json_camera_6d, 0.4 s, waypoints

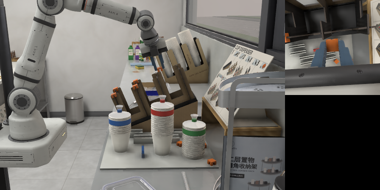R 74 -127 1400, 28 79 54, 96 -26 -11, 23. Camera 573, -1 -96 -26
{"arm": {"position": [0.074, -0.127, 1.400], "rotation": [-0.056, -0.551, 0.832, 0.958, -0.265, -0.111], "gripper": 0.023}}

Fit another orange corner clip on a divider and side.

{"arm": {"position": [0.051, -0.152, 1.491], "rotation": [-0.100, -0.542, 0.834, 0.935, -0.338, -0.108], "gripper": 0.000}}
